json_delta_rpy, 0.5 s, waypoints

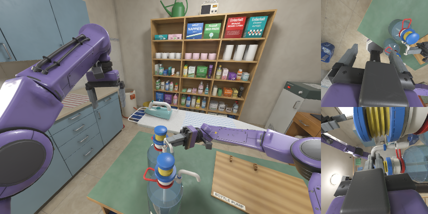R 515 -97 283, -28 96 6, -1 6 -100, 10. L 574 132 449, 0 0 -100, 0 -100 0, 94. Base. Camera 141 -11 639, 89 -11 -44, -12 -99 0

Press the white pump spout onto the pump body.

{"right": {"position": {"x": 0.4, "y": 0.0, "z": -7.9}, "rotation": {"roll": 0.3, "pitch": -0.3, "yaw": 0.0}, "grip": 0.00}, "base": {"forward": -0.1, "left": 0.0, "turn_left": 0.0}}
